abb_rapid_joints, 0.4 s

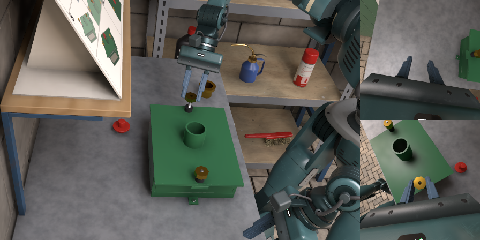R joints 55 95 -73 130 -93 38 -12, 379 -301 140, 43 41 -80, 69 -72 0, 29. L joints 98 44 -110 105 72 -47 -142, 540 131 153, 45 -29 -85, -53 -85 0, 40. Torso joints 409. Base. Camera 974 374 819, -49 -58 -65, -83 55 14
T_ROB_R: MoveAbsJ [54.7,95.3,-73.3,129.7,-92.6,37.9,-11.9], vmax, fine, tool0;
T_ROB_R: g_MoveTo 29.0;
T_ROB_L: MoveAbsJ [98.1,44.0,-110.5,105.2,72.2,-46.6,-142.1], vmax, fine, tool0;
T_ROB_L: g_MoveTo 40.1;
Set_torso [408.8];
Set_base [0.0,0.0,0.0];

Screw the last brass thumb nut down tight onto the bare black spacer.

T_ROB_R: MoveAbsJ [54.1,94.8,-73.8,129.3,-93.6,37.1,-11.7], vmax, fine, tool0;
T_ROB_R: g_MoveTo 21.3;
